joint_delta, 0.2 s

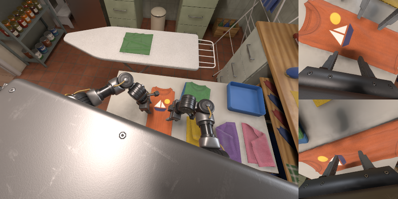R joints 15 -8 -15 74 -76 -76 -4, 405 4 849, -3 30 -95, -99 -10 0, 60. L joints 18 23 -38 92 -72 -49 41, 405 134 852, 10 -30 -95, -94 -33 1, 62. Torso joints 945. Base. Camera 108 23 1619, 41 16 -90, 36 -93 0

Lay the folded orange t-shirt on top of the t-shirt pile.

R537508494447484527454500 L502492477496501503458500 B500500500
